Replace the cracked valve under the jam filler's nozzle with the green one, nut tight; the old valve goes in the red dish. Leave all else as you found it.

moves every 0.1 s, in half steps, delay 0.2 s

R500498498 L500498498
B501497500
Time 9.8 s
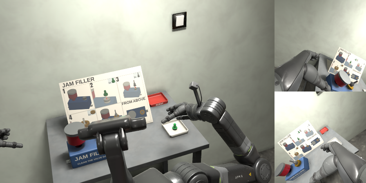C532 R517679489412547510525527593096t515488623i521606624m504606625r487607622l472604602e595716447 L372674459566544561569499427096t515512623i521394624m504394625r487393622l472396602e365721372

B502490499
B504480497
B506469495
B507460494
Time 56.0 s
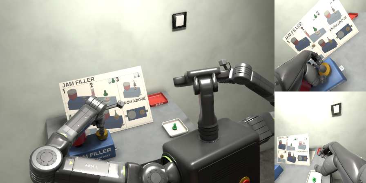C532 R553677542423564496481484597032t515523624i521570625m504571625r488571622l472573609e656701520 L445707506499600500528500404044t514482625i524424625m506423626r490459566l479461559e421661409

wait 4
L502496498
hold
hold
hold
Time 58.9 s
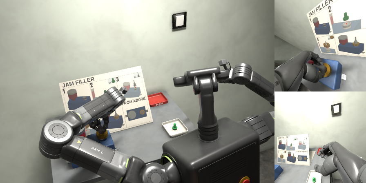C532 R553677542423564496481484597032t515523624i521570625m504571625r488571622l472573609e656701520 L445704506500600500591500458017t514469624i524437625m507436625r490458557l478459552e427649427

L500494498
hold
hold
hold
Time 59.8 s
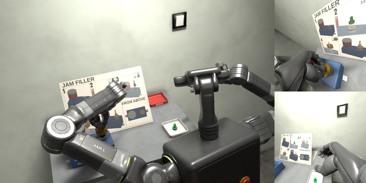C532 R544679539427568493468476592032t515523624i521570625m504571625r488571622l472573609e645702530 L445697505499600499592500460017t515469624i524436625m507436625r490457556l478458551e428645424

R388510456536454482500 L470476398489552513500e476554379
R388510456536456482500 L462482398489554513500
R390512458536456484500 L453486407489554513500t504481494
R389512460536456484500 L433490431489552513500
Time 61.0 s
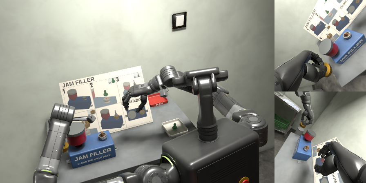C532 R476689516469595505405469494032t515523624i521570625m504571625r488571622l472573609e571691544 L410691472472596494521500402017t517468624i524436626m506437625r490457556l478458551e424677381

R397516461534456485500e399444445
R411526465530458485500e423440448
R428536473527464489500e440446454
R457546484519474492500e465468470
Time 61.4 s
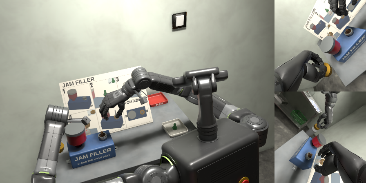C532 R453693508477595521410488458032t515523624i521570625m504571625r488571622l472573609e550679533 L407691472472596494521500402017t517468624i524436626m507437625r490457556l478458551e424677381

R484548494511484495500e487488489
R498540502504492498500e498498498 Lt500482494
R502526502e500500500
R504512498e504500502
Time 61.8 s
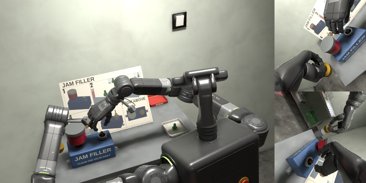C532 R445701505480594529418500443032t515523624i521570625m504571625r488571622l472573609e546675530 L407691471472596494521500402017t517468624i524436626m506437625r490457556l478458551e424677381

hold
R502498500
hold
hold
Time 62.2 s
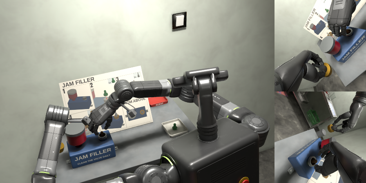C532 R445706505479593529419500442032t515523624i521570625m504571625r488571622l472573609e546675530 L408691472472596494521500402017t516468624i524436626m506436625r490457556l478458551e424677381

hold
R504496498
R506494499 L506496501
hold
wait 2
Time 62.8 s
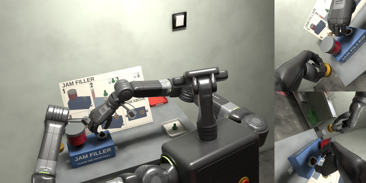C532 R446705505479593529418500442032t515523624i521570625m504571625r488571622l472573609e546675530 L408691472472596494521500402017t516468624i524436626m506436625r490457556l478458551e424677381

R504514500t500503500i500497500m500498500r500497500l500497500e502498500
R504530502t500505500i500495500m500496500r500495500l500495500e506494503
R504528502t500505500i500495500m500496500r500495500l500495500e506492503
R504518500t500505500i500495500m500496500r500495500l500495500e502494500
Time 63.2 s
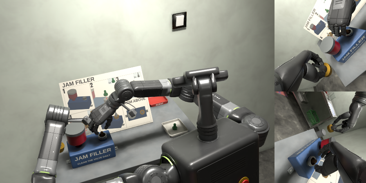C532 R446707505479593529418500442029t515525624i521569625m504569625r488569622l472571609e547674531 L408691472472596494521500402017t516468624i524436626m506436625r490457556l478458551e424677381

R504506500t500505500i500495500m500496500r500495500l500495500
Rt500504500i500497500m500496500r500495500l500495500
Rt500504500i500500499m500496501r500495500l500494500 L504496498
Rt500505500i500500499m500496500r500495500l500495500 Lt499482494i498511496
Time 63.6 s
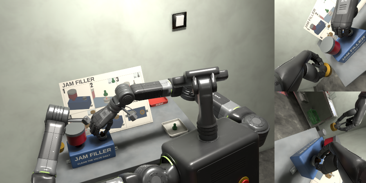C532 R446711505479593529418500442019t515530624i521564626m504565625r488563622l472565609e548673531 L408691472472596494521500402017t516468624i524436626m506436625r490457556l478458551e424677381

Rt500499500m500495500r500494500l500494500
Rt500499500m500494500r500494500l500494500
Ri500499500m500495500r500494500l501495500
Ri500500501m500495500
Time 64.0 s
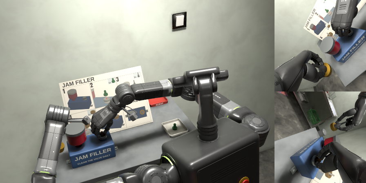C532 R446711506479593529418500442014t515533625i521566625m504559625r488557622l472558609e548673531 L408691472472596494521500402017t515468624i524436625m506436625r490457556l478458551e424677381

Rt500502500i500501500r500500499l501500500
Rt500507498i500498499m500499499r500503500l500503500
Rt501511497i500496499m500499499 Lt502482494i498510497
R502496500t501513496i500494498m500498498
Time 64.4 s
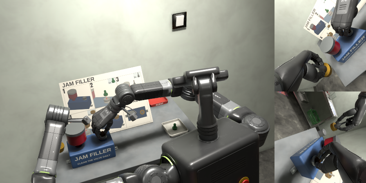C532 R446711505479593529418500442013t515532625i521565626m504554626r488551622l473554609e548673531 L408691472472596494521500402017t514468624i524437625m506436625r490457556l478458551e424677381

R502486498r500501500
R502474498i499492498m501494497e499476494
R504462498t499503499i500497500e497468492
R504458500t498502499i500500501r500499500e497462490
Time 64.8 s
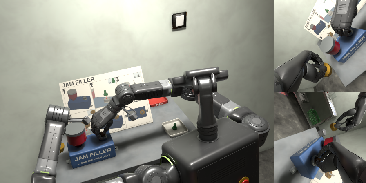C532 R446710506480593529418500442005t517539623i521562624m504557626r488554622l473557609e548673531 L408691472472596494521500402017t515468624i524436625m506436625r490457556l478458551e424677381

R502466498e499468490
R502478498t497503499m500495498e499476492
R502488498
R504494500
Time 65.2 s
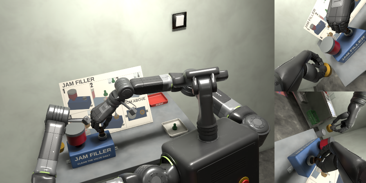C532 R446702505479593529418500442005t517537623i521560625m504555625r488554622l473557609e549664529 L408691472472596494521500402017t515468624i524436625m506436625r490457556l478458551e424677381

hold
Rt498505499i500499500l500499500
Rt498506499m500495498
R515498512500504500500i500499499
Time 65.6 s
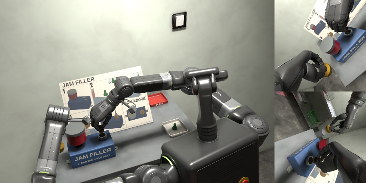C532 R446702506479593529418500442006t516537624i521560625m504555625r488554622l473557609e549664529 L408691472472596494521500402017t515468624i524436625m506436625r490457556l478458551e424677381

R537500532500508500500t498507498i500498499m500493497r500499500l500499500
R559500554500514500500
R573502568500516500500e574496542 Lt503482494
R581502575502518500500t498508497i500498500m501493497l500499500e579490538
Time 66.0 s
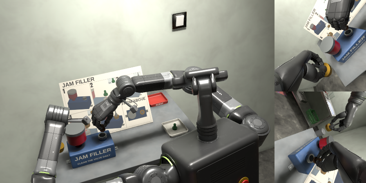C532 R450702510481593530416500445004t516538624i521559624m503555626r488553622l472555609e555664534 L408691472472596494521500402017t515468624i524436625m506436625r490457556l478458551e424677381

R581502573500518500500e579496534
R581500575500520500500t497508497e581500530
R581502577500520500500e582504526
R579502574500518500500m501492496e576502520
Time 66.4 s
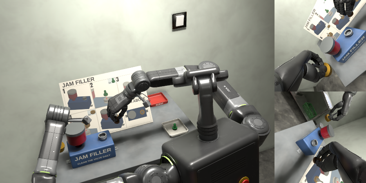C532 R465703523484593532411500455003t516538624i521559624m503555626r488553622l472554609e568663540 L408691472472596494521500402017t516469624i524436625m506436625r490457556l478458551e424677381

R579502574500518500500t497506498m501492497
R581500575500518500500t497505499i500499500m501493497
R583502575500518498500i500500499
R581500575500518498500t497506498e574506504
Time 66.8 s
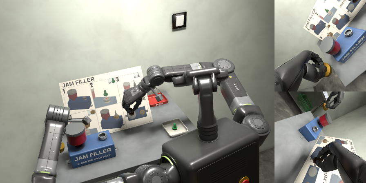C532 R483704541488593535405499469004t516538624i521558624m504554626r488553622l472554609e590665545 L408691472472596494521500402017t516469624i524436625m506436625r490457556l478458551e424677381

R579500572500518500500i500501500e572504499
R579500572502520500500
R581500573502520500500
R576504580500520500500
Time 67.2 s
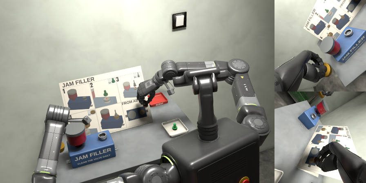C532 R500704557493593536402499482004t516537624i521559624m504554626r488553622l472554609e606666545 L408691472472596494521500402017t516469624i524436625m506436625r490457556l478458551e424677381

R564510585500518500500
R549516593500518498500e520512498
R530522600500518498500e498508502
R512526602502518500500
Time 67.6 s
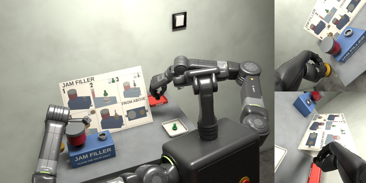C532 R513705572497593537400499494004t516537624i521559624m504554626r488553622l472554609e614669545 L408691472472596494521500402017t516469624i524436625m506436625r490457556l478458551e424677381

R498532600502518500500t496508497i500498499
R490536594502518500500t496509497m501493496
R490538579502516500500
R492542557502514500500t497509497m501492496
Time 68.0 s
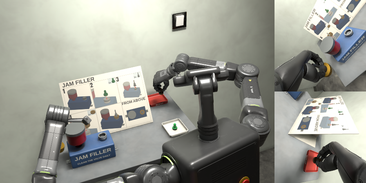C532 R516712595504593536400500509004t516537624i521558624m504554626r488553622l472554609e608673547 L408691472472596494521500402017t516469624i524436625m506436625r490457556l478458551e424677381

R497546534
R497540514502504502500e488512503
R502530504e496508502
R502516498
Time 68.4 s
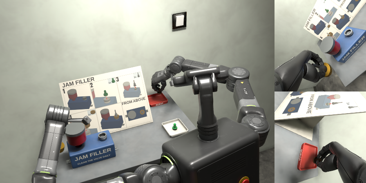C532 R515722606507593536401500517004t515538624i521558624m504555626r488553622l472554609e603678548 L408691472472596494521500402017t516469624i524436625m506436625r490457556l478458551e424677381

hold
hold
R502498500
hold
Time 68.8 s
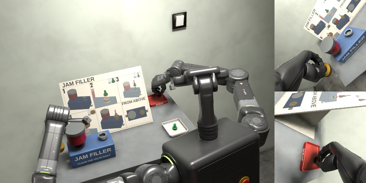C532 R515725606506593537402500518004t515538624i521558624m504555626r488553622l472554609e603678548 L408691472472596494521500402017t516469624i524436625m506436625r490457556l478458551e424677381

R502500498
R502514498
R502530498
R502530500
R502520500
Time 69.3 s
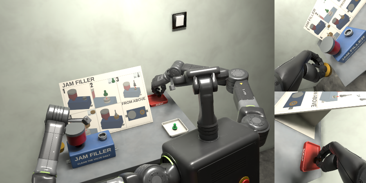C532 R514726606506593537402500517004t515538624i521558624m504555626r488553622l472554609e603679548 L408691472472596494521500402017t516469624i524436625m506436625r490457556l478458551e424677381

R504508498
hold
Lt501482494
hold
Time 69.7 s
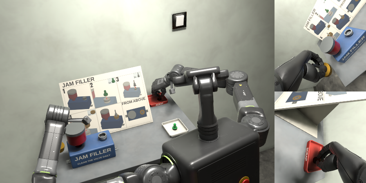C532 R514731606506593537402499517004t515538624i521558624m504555626r488553622l472554609e603681548 L408691472472596494521500402017t516469624i524436625m506436625r490457556l478458551e424677381

R502500500
hold
hold
R502500498500498500500t499504499m500496498
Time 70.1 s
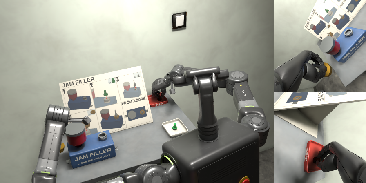C532 R514731606506593537402499518004t515538624i521558624m504555626r488553622l472554609e603681548 L408691472472596494521500402017t515469624i524436625m506436625r490457556l478458551e424677381

R502500498500494500500t501500500i500501500m500499500
R504500498500492500500t500499500m500501500r500501500l500501500
R504500500500492500500t500498500i500502500m500502500r500502500l500502500
R504500500500494500500i500503500m500502499r500503500l500503500
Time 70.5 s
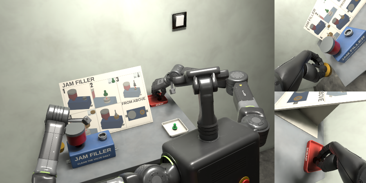C532 R514731606506593537401500516005t515537624i521558624m504556626r488553622l472554609e603682548 L408691472472596494521500402017t515469624i524436625m506436625r490457556l478458551e424677381

R502494498500494500500t500497500i500503501m500503500r500504500l500504500
R502474498t500491500i500510501m500511500r500511500l500508500
R504454496498496502500t500489500i500512501m500512500r500515500l500512500
R509440473498496502500i500509501l500509500
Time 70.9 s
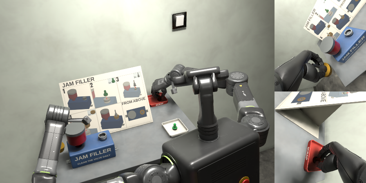C532 R514731606504593537401500510012t516534624i521562624m504559626r488557622l472558609e603682548 L408691472472596494521500402017t515469624i524436625m506436625r490457556l478458551e424677381

R516440445496496500500i500503501l500509500e535466494
R523458416496494500500i500499500e551470491
R527482396496494500500i500498500e560480488
R530496386494494499500i500498500e560488486
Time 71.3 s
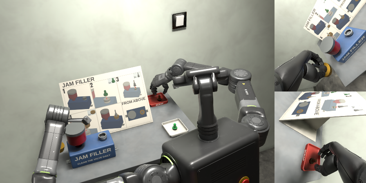C532 R516721601503593536400500508032t515524624i521573625m504570626r488570622l472569610e607678547 L408691472472596494521500402017t515469624i524436625m506436625r490457556l478458551e424677381

R528496386494494499500
R528498386494494499500
R528498384494494501500
R528498384494494501500
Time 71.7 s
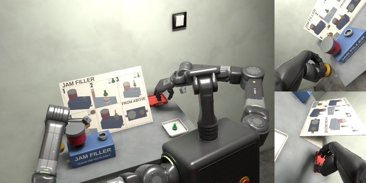C532 R521719576501594533400500503032t515523624i521570625m504570626r488571622l472573610e622674543 L408691472472596494521500402017t515469624i524436625m506436625r490457556l478458551e424677381

R528498386494494499500e536490486
R527498396494494499500
R524502408496494500500
R517516429496496500500
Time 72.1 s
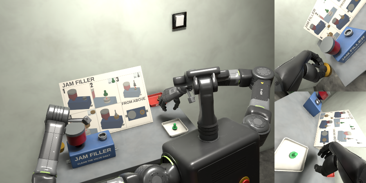C532 R527719552499595530400500499032t515523624i521570625m504570626r488571622l472573610e630673540 L408691472472596494521500402017t515469624i524436625m506436625r490457556l478458551e424677381

R511528451
R507530473
R505522488
R504512498
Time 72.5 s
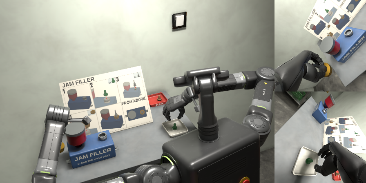C532 R529722540499596528400500496032t515523624i521570625m504570626r488571622l472573609e631675540 L408691472472596494521500402017t515469624i524436625m506436625r490457556l478458551e424677381

hold
hold
hold
R504514504t500505500i500495500m500494499r500495500l500495500
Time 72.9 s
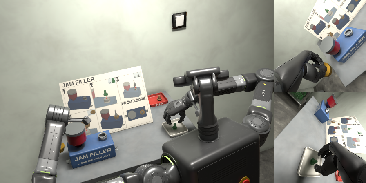C532 R530725538499596528400500496032t515523624i521570625m504570626r488571622l472573610e632676540 L408691472472596494521500402017t515469624i524436625m506436625r490457556l478458551e424677381

R507530509
R507530507t500505500i500495500m500494500r500495500l500495500
R504518502t499504500i500495500m500495500r500495500l500494500
Rt499504500i500495500m500495500r500495500l500494500
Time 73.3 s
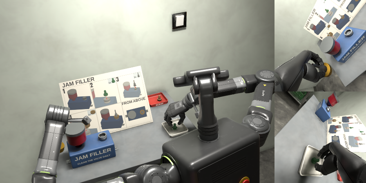C532 R530730539499596528400500496023t516528624i521566625m504565625r488566622l472568610e632678540 L408691472472596494521500402017t515469624i524436625m506436625r490457556l478458551e424677381

Rt500504500i500495500m500495500r500495500l501494500
R502498498t500504500i500495500m500495500r500495500l501494500
Rt500504500i500495500m500495500r500495500l500494500
Rt500504500i500494500m500495500r500494500l500494500
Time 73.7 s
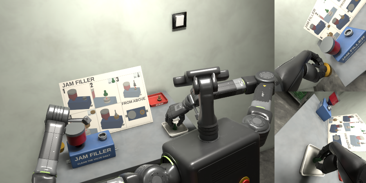C532 R530731540499596528400500496012t515532624i521560626m504559625r488560622l472561610e632679540 L408691472472596494521500402017t515469624i524436625m506436625r490457556l478458551e424677381

Ri500494500m500495500r500494500l500495500
Rt500503499i500498499m500499499r500494500l500496500
Rt501508498i499497498
Rt501513496i499496498m500499499
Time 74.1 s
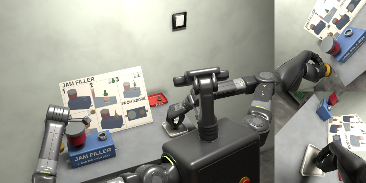C532 R530731540499596528400500496006t515534625i522555626m504554626r487552622l472553610e632679540 L408691472472596494521500402017t515469624i524436625m506436625r490457556l478458551e424677381

R502496500i499494498m500497499
R502486498t501512496i499492497m500495498r500498500l500499500
R502474498t501509497
R502464498i500492497
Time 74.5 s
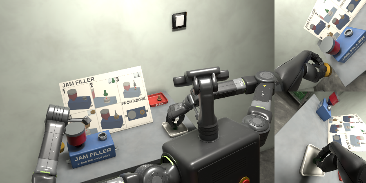C532 R530731540499596528400500496004t515537624i521557626m504556626r487550622l472552610e632679540 L408691472472596494521500402017t515469624i524436625m506436625r490457556l478458551e424677381

R502460500e498478498
R502468500i500493498e498480498
R502478498
R502488498
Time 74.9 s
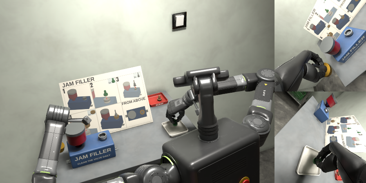C532 R530724540499596528400500496004t515536624i522556626m504555625r487549622l472551610e632675539 L408691472472596494521500402017t515469624i524436625m506436625r490457556l478458551e424677381

hold
hold
hold
R473488487498494500500
R442478474498486500500
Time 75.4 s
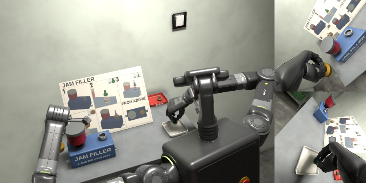C532 R530722540499596528400500496004t515536624i522556626m504555625r487549622l472551610e632675539 L408691472472596494521500402017t515469624i524436625m506436625r490457556l478458551e424677381

R417470463498482502500
R406466460498480502500e403472524
R402464458498480502500e396468517
R402462458498480502500
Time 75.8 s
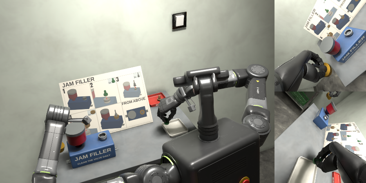C532 R517718534496596526401500487004t515536624i522556626m504555625r487549622l472551610e621672543 L408691472472596494521500402017t515469624i524436625m506436625r490457556l478458551e424677381

R404464456496480502500
R404466458496480502500t502510497i499492497
R404466458498480504500t502511497e398486492
R404466460498480504500e401488486
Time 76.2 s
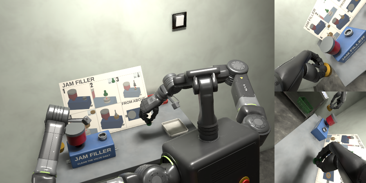C532 R493710524492597523404499471004t515536624i522556626m504555625r487549622l472551610e594666546 L408691472472596494521500402017t515469624i524436625m506436625r490457556l478458551e424677381

R404464458496480502500e400492480
R404466458496480502500e398498473 L504494498500502500500
R402468458498480504500e397500465
R406474460498480504500
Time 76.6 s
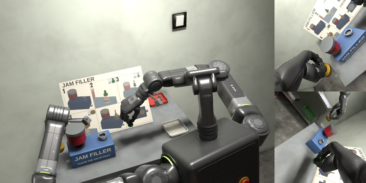C532 R472703516488598518410497457004t515536624i521556626m504554625r487549622l472551610e573664542 L408691472472596494521500402017t515469624i524436625m506436625r490457556l478458551e424677381

R412484461498482502500
R419496466498484502500e414506453
R436508473498488502500e440500460 L502496500
R456518481500492502500e459504470
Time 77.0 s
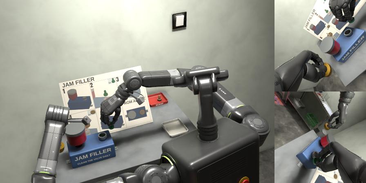C532 R454700508486598515416496446004t515536624i521556626m504555625r487549622l472551610e557666535 L408691471472596494521500402017t515469624i524436625m506436625r490457556l478458551e424677381

R477522488
R494520495
Rt501507498i499493498m501497499
R504502500500500502500
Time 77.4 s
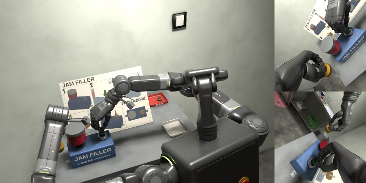C532 R446705505485598514418495442004t515536624i521556626m504554625r487549622l472551610e547667529 L408690472472596494521500402017t515469624i524436625m506436625r490457556l478458551e424677381

hold
hold
hold
hold
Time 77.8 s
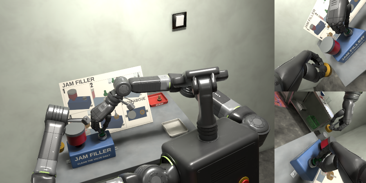C532 R446706505484598514418495442004t515536625i521555626m504555626r487549622l472551610e548668530 L408691472472596494521500402017t515469624i524436625m506436625r490457556l478458551e424677381

R504500502
R504504504
R504506502
R502508500
R502508498
R502508498
